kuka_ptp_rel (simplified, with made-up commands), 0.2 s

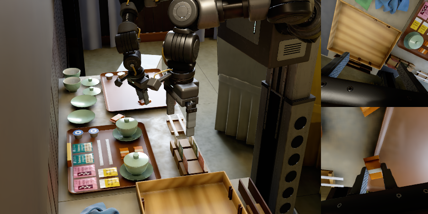R joints 81 31 -115 99 -71 0 144, 419 -263 57, -25 -7 -97, 25 -97 0, 30. L joints 124 38 -131 88 -73 27 134, 563 386 346, 0 0 -100, 0 -100 0, 110. Torso joints 805. Base. Camera 1005 1289 949, -34 -80 -49, -92 39 0

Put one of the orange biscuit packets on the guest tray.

R: PTP_REL {A1 1.20, A2 2.47, A3 -2.28, A4 4.04, A5 -0.06, A6 -2.73, A7 -9.56}
R: GRIP(28.2)
L: PTP_REL {A1 0.16, A2 0.05, A3 0.15, A4 0.48, A5 -0.07, A6 -0.15, A7 0.40}
